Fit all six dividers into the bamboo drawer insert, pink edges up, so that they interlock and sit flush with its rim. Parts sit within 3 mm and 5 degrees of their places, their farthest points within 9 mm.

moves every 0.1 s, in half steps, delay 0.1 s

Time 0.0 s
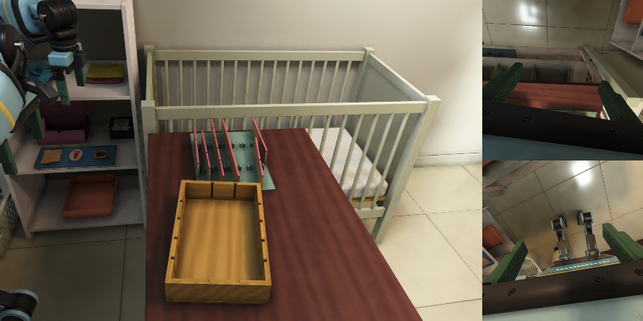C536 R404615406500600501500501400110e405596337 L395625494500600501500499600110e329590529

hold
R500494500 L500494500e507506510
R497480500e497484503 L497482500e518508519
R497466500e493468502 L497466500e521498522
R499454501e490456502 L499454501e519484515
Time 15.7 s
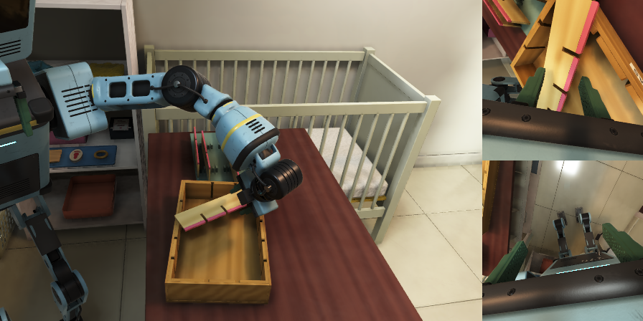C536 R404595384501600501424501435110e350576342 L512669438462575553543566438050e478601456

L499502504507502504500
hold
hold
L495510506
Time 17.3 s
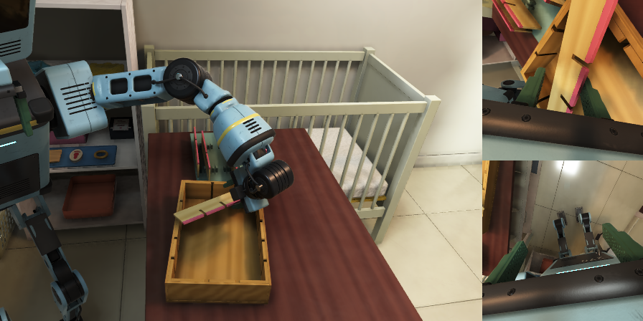C536 R404595384501600501424501435110e350576342 L507668445461573556541568439043e478595463

L497486503
hold
hold
L500500500500500500478
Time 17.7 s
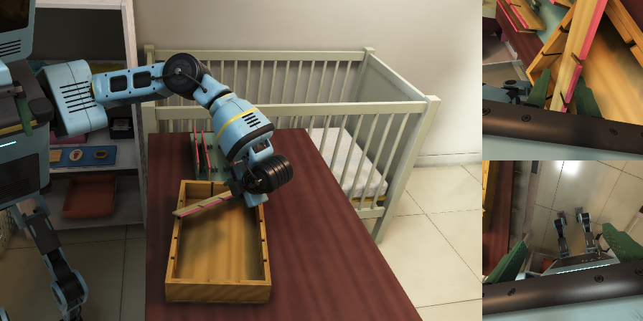C536 R404595384501600501424501435110e350576342 L507667446461573556541568439034e477594464

hold
hold
hold
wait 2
L499498501
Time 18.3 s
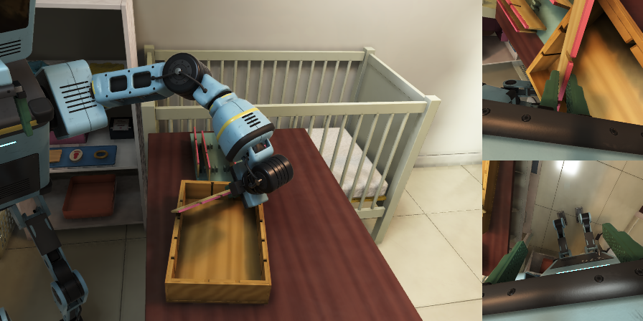C536 R404595384501600501424501435110e350576342 L507666446461573556541568439012e477594464

L496494504500500500488
L497494506
L499496504
hold
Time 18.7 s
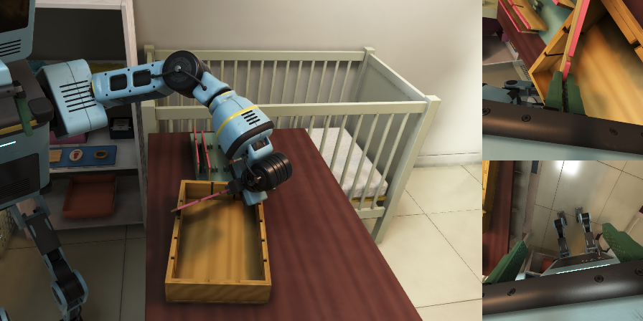C536 R404595384501600501424501435110e350576342 L506665447461573556541568439004e477593465

L499500501
hold
L500500500
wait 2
L501494499499498499500
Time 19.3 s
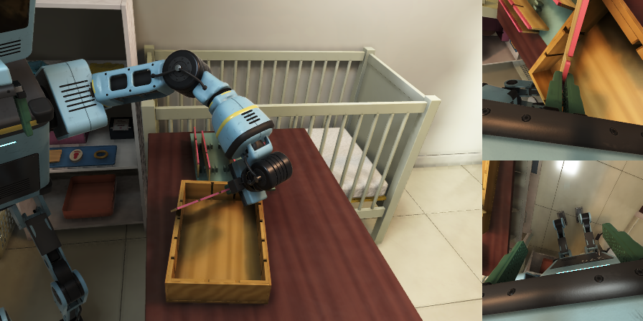C536 R404595384501600501424501435110e350576342 L506665447461573556541568439004e477593465

L501486496497496497500
L504478490494490495500
L507472484490482493500
L511472477485476489500
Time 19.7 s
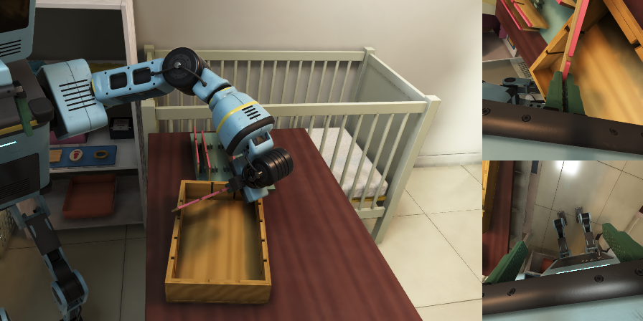C536 R404595384501600501424501435110e350576342 L507662445460576551546565439004e477591467

L510478474484472485500
L510486474485470484500
L509494473485470484500
L509496473485470484500e497492530
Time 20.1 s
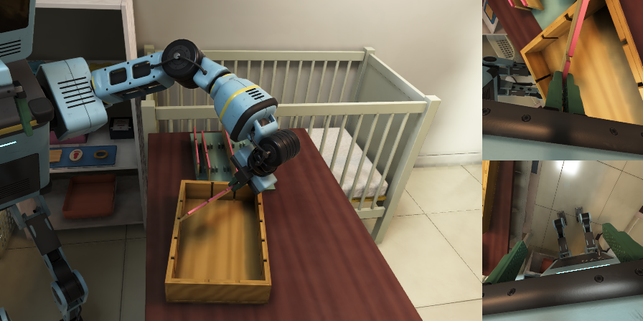C536 R404595384501600501424501435110e350576342 L509658440460586533565552444004e476588472

L509496473487470482500e495490531
L506496473488470481500e494486530
L505494472488470481500
L505496472489470479500
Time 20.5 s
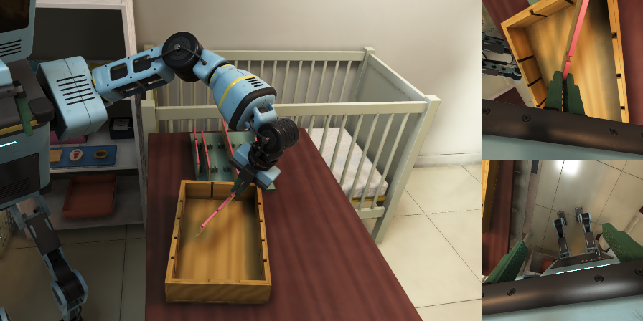C536 R404595384501600501424501435110e350576341 L510657434467593515583536457004e475585478

L505498469492472479500
L505498469492472479500
L503496470494470478500
L502496469495470479500
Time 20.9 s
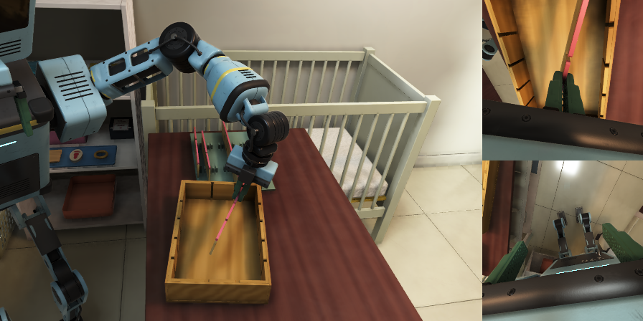C536 R404595384501600501424501435110e350576341 L511657428479598504594522473004e473582481

L502498469495472479500
L503504470496474480500
L502510474499476483500e493490490
L501512482500484489500e501502496
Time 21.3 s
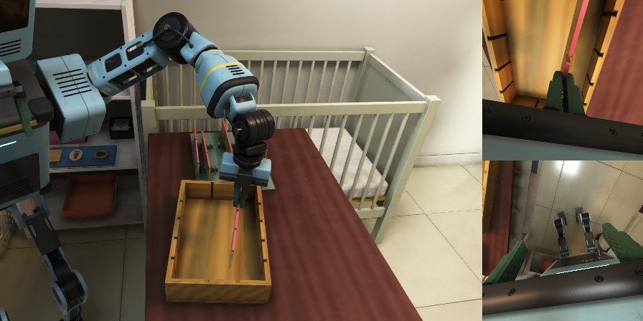C536 R404595384501600501424501435110e350576342 L512657421496600497600504496004e470576479

L501510490500492494500e504506501
L501506496500496497500e503504503
hold
hold
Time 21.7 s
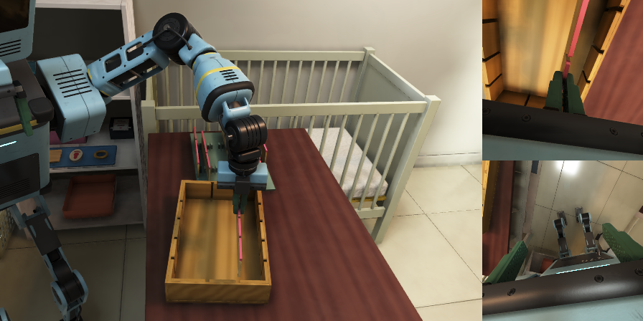C536 R404595384501600501424501435110e350576342 L512659419501600497600499502004e470577479

hold
L499506501
L499514501
L499518501
L499516501
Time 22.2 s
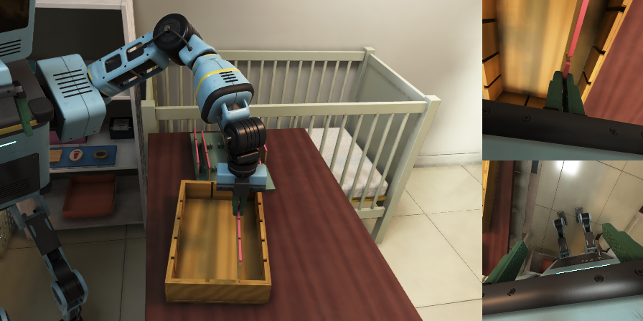C536 R404595384501600501424501435110e350576341 L512661419501600497600499502004e471578479

L500514500
L500512500
L500518500
L501526501
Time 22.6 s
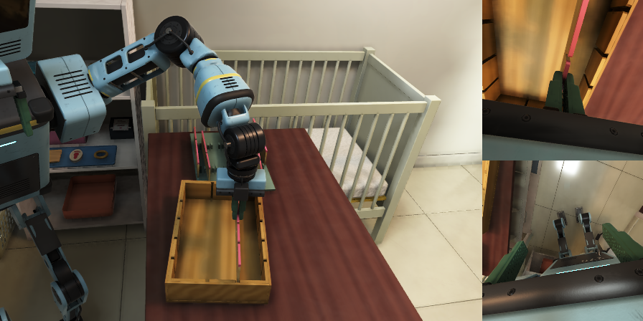C536 R404595384501600501424501435110e350576341 L512664419501600497600499502004e471579479

L501532501
L500534500
L499540501501500499500
L500540500
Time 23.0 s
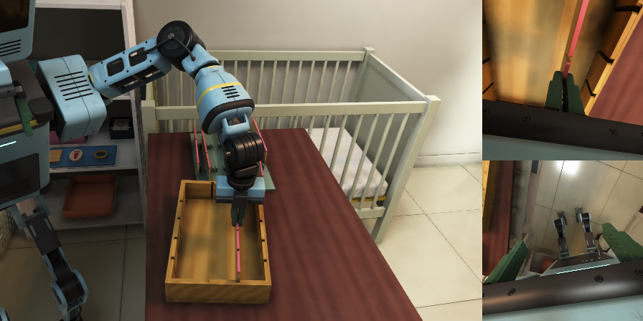C536 R404595384501600501424501435110e350576341 L512672419501600497600499502004e473582477

L500534500
L500524500
L500514500
hold
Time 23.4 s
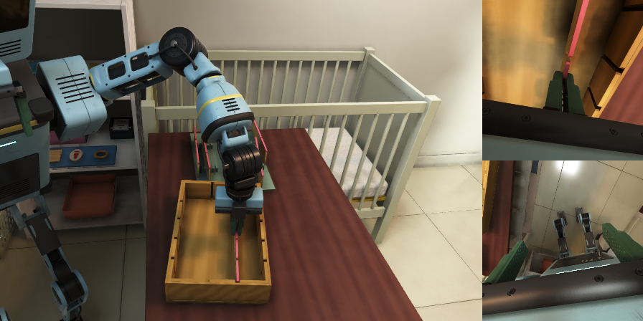C536 R404595384501600501424501435110e350576341 L512678419501600498600499501004e474584475

hold
hold
L500502500501500501518
hold
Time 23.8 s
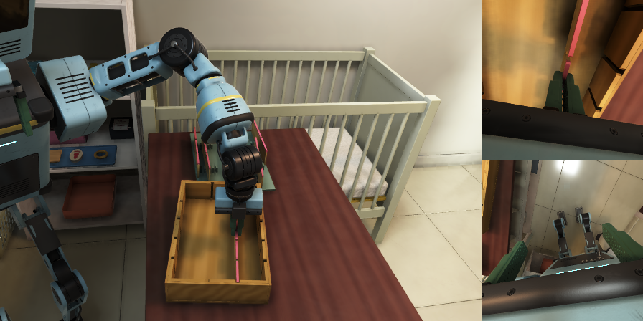C536 R404595384501600501424501435110e350576341 L512678419501600498600499501011e474584475

L500500500500500500500
hold
hold
hold
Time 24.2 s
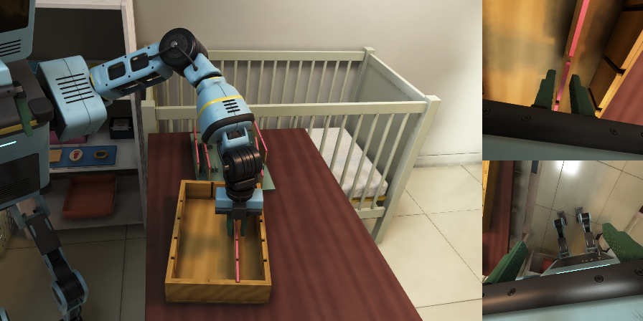C536 R404595384501600501424501435110e350576341 L512678419501600498600499501022e474584475

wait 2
L500486500
L499472501
L497460506
L496458513
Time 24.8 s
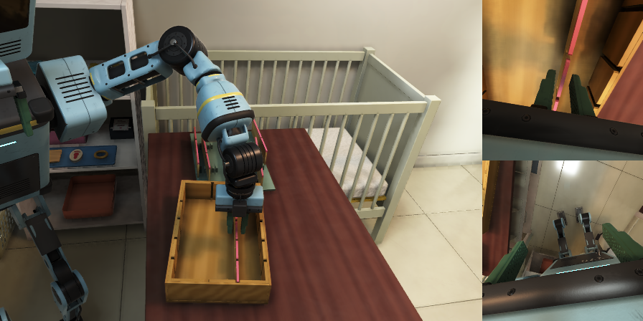C536 R404595384501600501424501435110e350576341 L512675419501600498600499501022e473582476

L491464530500498500500e489484541
L488476549500496500500
L481488570
L477494583501496501500
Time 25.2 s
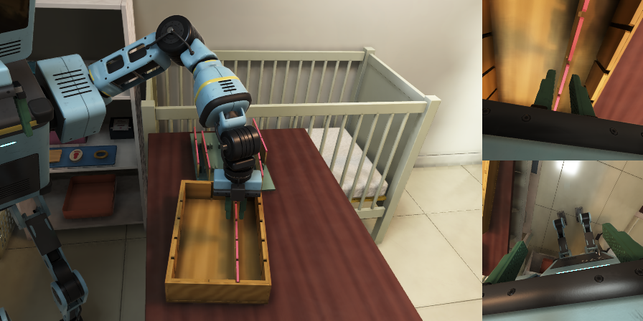C536 R404595384501600501424501435110e350576341 L510668425501600498600499503022e471579484

L474498593501496501500
L474500596500496500500
L474500599500496500500
L474500599501496501500
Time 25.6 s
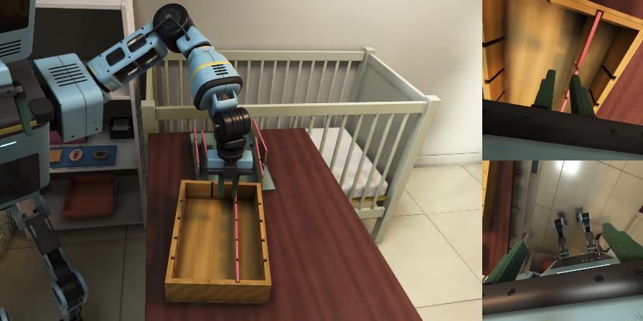C536 R404595384501600501424501435110e350576341 L505667445501600498600499506022e465577503

L472502597501496501500
L472500600501496501500
L474500601503496500500
L474500601503494500500
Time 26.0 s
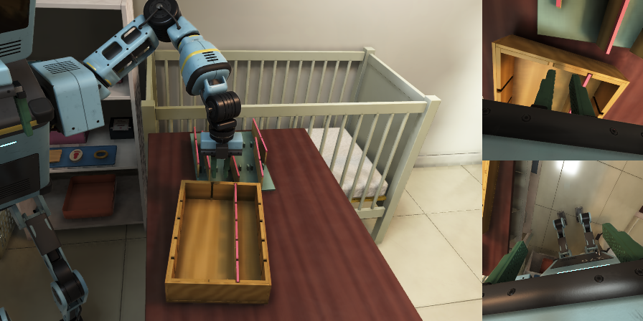C536 R404595384501600501424501435110e350576341 L498667469501600498600499509022e451575522

L475498600e436482545
L475498600501496501500e438488543
L474504599501496501500e440488535
L474506599503496500500e443490529
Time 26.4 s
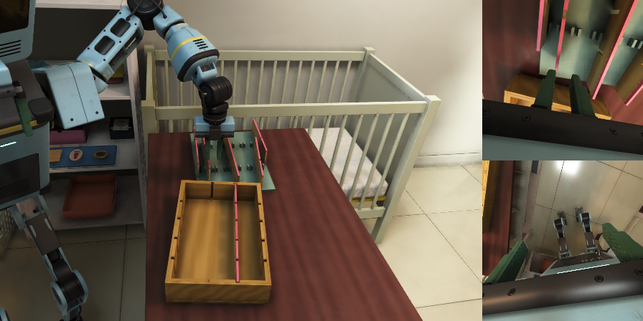C536 R404595384501600501424501435110e350576342 L493667491501600498599499513022e438572531

L476510593501496499500
L479514584500496500500
L483516569501496501500
L488514549503496500500
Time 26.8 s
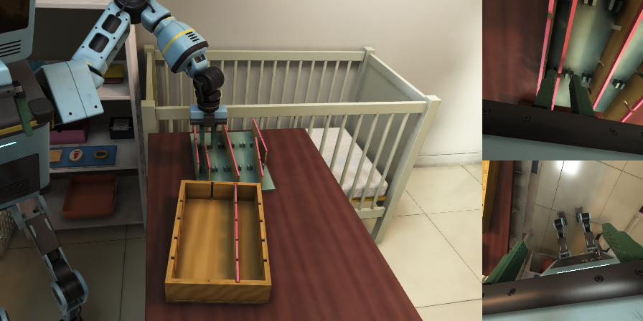C536 R404595384501600501424501435110e350576342 L487670511501600498599499516022e428571537

L491510530
L496508516500498500500
L499506507
hold
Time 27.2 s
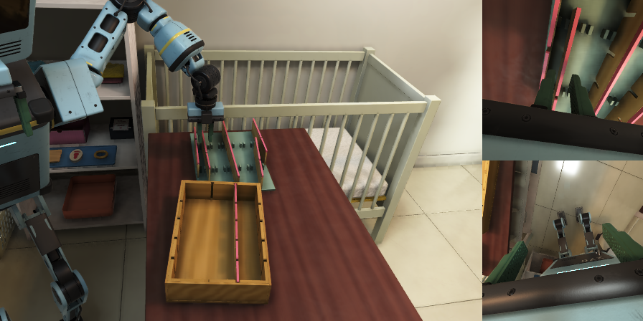C536 R404595384501600501424501435110e350576342 L486672517501600499598499518022e427571537

hold
hold
L500510500
L500522500
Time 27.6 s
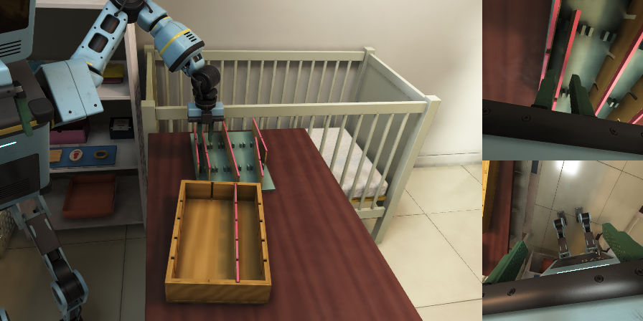C536 R404595384501600501424501435110e350576342 L486673517501600499598499518022e427572537

L500534500e519516504
L499536501e520518505
L499528501
L500518500
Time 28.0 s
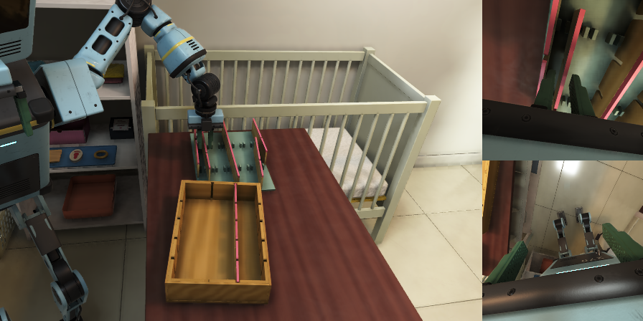C536 R404595384501600501424501435110e350576342 L486680517501600499598499518022e431574538

L500510500
hold
hold
L500498500501500501478
hold
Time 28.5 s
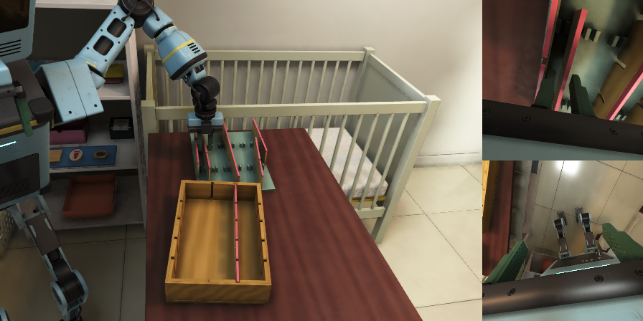C536 R404595384501600501424501435110e350576341 L486681517501600499598499518022e432575538

hold
hold
hold
hold
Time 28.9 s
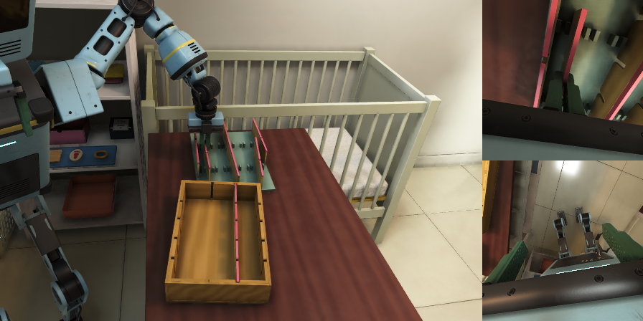C536 R404595384501600501424501435110e350576341 L486681517501600499598500518004e432575538

L500486500
L500468500
L500442500
L501422499e455478502
